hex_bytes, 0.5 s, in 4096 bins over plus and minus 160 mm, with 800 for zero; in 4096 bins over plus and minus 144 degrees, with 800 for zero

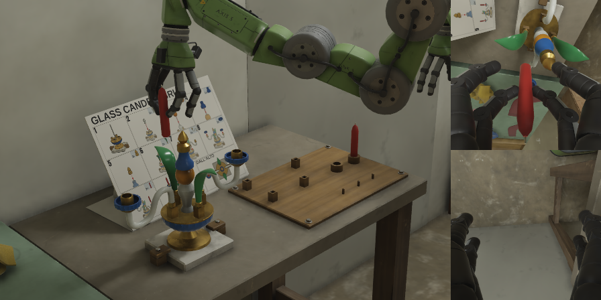R 603 717 2070, 0 100 0, -77 0 -64, 126, tips 18 -74 147, 18 74 147, -18 74 147, -18 -74 147. L -140 576 1549, -12 98 -18, 80 -1 -60, 62, tips 19 39 147, 18 -39 147, -18 -15 148, -18 15 148. Base. Camera 1692, -1 40 92, 100 3 0

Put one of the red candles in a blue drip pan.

8018097FC800800800000800800800800800800800800800800800800294880A02800800800822800800800800800800800800800800800800800800800
